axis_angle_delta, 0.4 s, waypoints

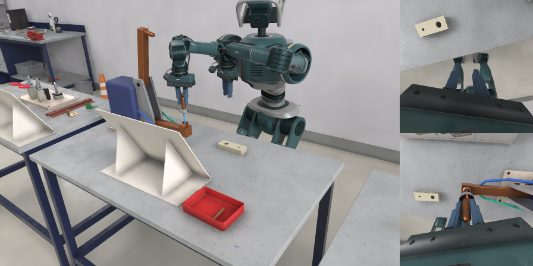R 525 9 214, 0 0 -100, 51 -86 0, 19. L 304 50 202, -1 -1 -100, -23 -97 1, 30. Base. Camera 1266 1132 710, -53 -73 -44, -79 61 -6

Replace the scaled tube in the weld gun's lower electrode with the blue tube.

right position: -0.1 -0.1 -0.9; gripper: 0.1
left position: 0.0 0.0 0.0
base: 0.0 0.0 0.0
